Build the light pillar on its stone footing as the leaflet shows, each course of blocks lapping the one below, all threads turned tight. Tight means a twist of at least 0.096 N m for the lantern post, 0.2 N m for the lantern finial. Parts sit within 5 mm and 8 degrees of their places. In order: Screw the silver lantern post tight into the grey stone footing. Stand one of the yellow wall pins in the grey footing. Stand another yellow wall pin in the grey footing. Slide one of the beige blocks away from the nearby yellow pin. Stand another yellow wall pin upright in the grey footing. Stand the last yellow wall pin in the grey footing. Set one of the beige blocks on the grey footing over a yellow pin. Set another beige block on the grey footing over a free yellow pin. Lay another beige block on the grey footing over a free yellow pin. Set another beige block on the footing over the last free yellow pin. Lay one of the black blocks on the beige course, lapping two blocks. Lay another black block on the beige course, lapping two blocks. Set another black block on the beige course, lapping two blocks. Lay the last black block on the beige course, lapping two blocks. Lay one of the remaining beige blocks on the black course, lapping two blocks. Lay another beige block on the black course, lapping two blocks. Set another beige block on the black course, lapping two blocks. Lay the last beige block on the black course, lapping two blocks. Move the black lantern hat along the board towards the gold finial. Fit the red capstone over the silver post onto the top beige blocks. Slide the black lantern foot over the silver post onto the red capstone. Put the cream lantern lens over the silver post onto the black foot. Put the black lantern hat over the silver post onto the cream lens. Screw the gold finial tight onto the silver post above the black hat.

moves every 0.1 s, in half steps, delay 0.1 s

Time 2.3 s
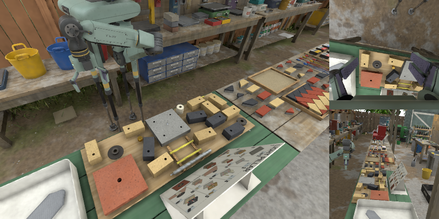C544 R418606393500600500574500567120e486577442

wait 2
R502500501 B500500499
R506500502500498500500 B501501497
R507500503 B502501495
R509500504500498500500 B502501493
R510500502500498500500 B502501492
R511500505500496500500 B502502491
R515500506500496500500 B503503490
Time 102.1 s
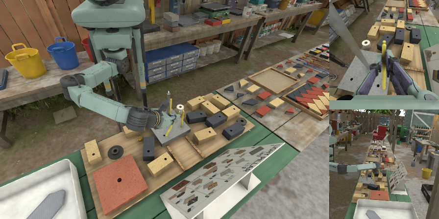C544 R511636372564546562570500428009e398607386

R453468489540506456500e449546513
R456468481533510462500e454532515
R462470477528514470500e461516516
R466476477521514476500e462510519
R475482483513512484500e473508512
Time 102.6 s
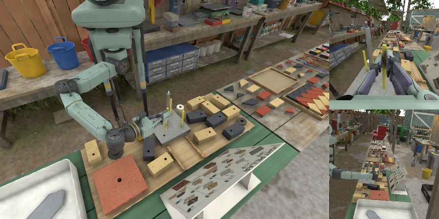C544 R500628368578505562562500421009e386614390

R485492489507506490500e486502507
R495496496502502496500e494498504
Re500500500
hold
hold
R502526501502500501500
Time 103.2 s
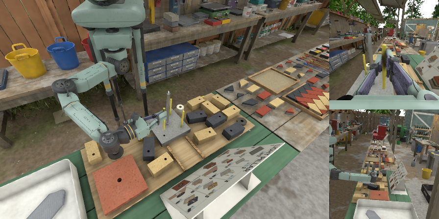C544 R498627366580500559559500420009e384614391

R503552503
R502562501503500499500
R500552500e503526497
R500532500
hold
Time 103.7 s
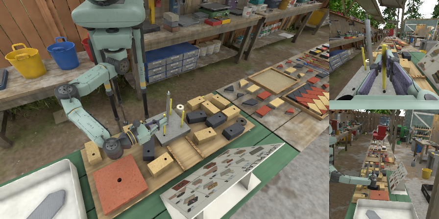C544 R498639366580499559560501420009e384622391

R500506500
R500508500
R500510500
R500508500
R500506500
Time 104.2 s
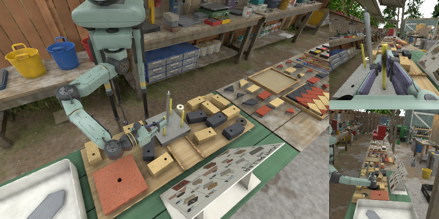C544 R498641366580499559560501420009e385622391

hold
R500502500500500500500
hold
hold
R500506500
R500514500
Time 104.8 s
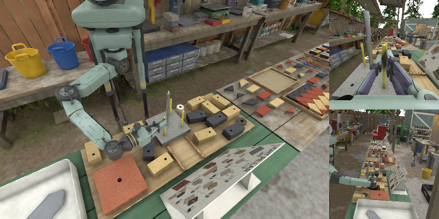C544 R498642366580499559559500420009e385623391

R500520500
R500520500500500500514
hold
R500504500
hold
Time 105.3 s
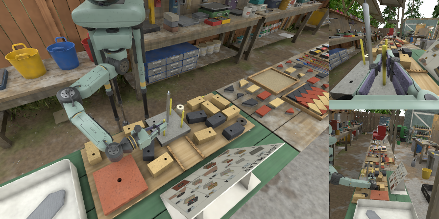C544 R498646366580499559559500420013e385626390

hold
hold
R496498498
R481492488
R465484474e494486504
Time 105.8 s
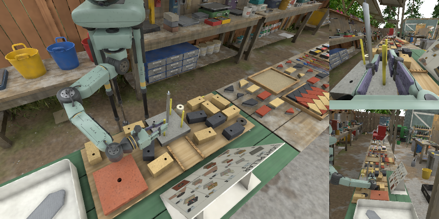C544 R498646366580499559559500420023e385626391

R459470469
R464456472499500502496
R493438491494500508500
R529426512489500515500e506422500
R570438536484500523500e523406497
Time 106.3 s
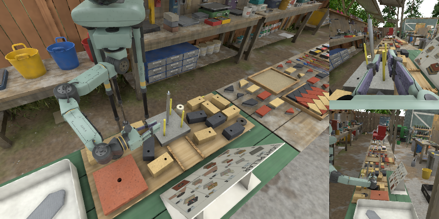C544 R490637360581502559559500419019e383619391

R596466551479502528500e536404498
R606478558476502531500e551402498
R608482559476502531500e560404502
R604484561478504532500e564428499
R605488566477504534500e567448496
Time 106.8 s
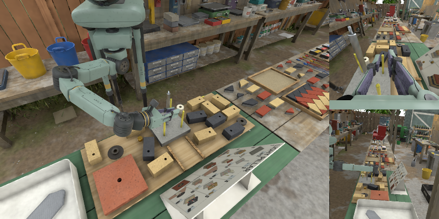C544 R514626373577532555558500419019e394594391

R599494570477504534500e572462494
R594498576475502533500e580464495
R586508584474502535500e585464499
R581516591474504537500e596464504
R570526592476504536500e597474506
